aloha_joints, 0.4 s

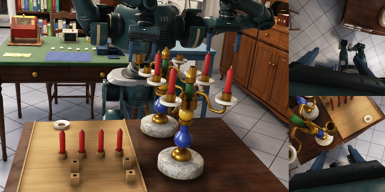R joints 137 22 -107 127 -76 79 114, 353 -70 226, 42 -13 -90, -28 -96 1, 69. L joints 136 77 -99 135 -56 108 -117, 260 282 253, 0 0 -100, 0 -100 0, 110. Torso joints 319. Base. Camera 1520 -290 543, -91 19 -36, 18 98 7
[2.381, 1.335, -1.722, 2.348, -0.973, 1.878, -2.047, 1.00, 2.399, 0.384, -1.866, 2.216, -1.332, 1.378, 1.984, 0.63, 0.319, 0.000, 0.000, 0.000]

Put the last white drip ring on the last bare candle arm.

[2.379, 1.336, -1.723, 2.351, -0.976, 1.876, -2.046, 1.00, 2.388, 0.609, -2.095, 2.383, -1.501, 1.350, 2.112, 0.63, 0.321, 0.000, 0.000, 0.000]
